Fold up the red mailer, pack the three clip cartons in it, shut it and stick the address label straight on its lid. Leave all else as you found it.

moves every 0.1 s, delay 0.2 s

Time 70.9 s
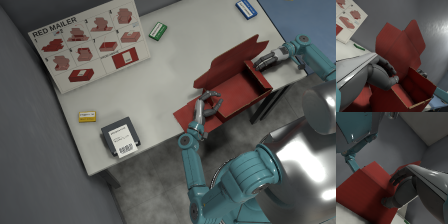C571 R598815409422548460457412478051t515514624i521580625m504579625e675796378 L556818377589506546544520412011t519461621i521436624m505433624e535801267

R491503499515509493500t500499500i500494500m500496500 Lt496509501i500498500
R494503498515510493500t501506500i499495499m500499500 Lt496508501m499499500
R495503497515510494500 Lt496508501i500498500
R496504496516509494500t501508500i499495499m500499500 Lm499499500
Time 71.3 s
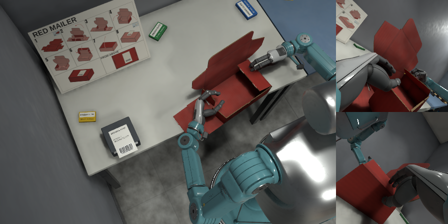C571 R594816411425562478446423467042t515516624i522575626m504572625e680797375 L556817377589506546544520412022t520468623i521431625m505431625e534800267

R497505496516509493500i500495499 Lt496508501i500499501
R496506496515507491500t501505499
R496508496514505490500
R496509497513502487500
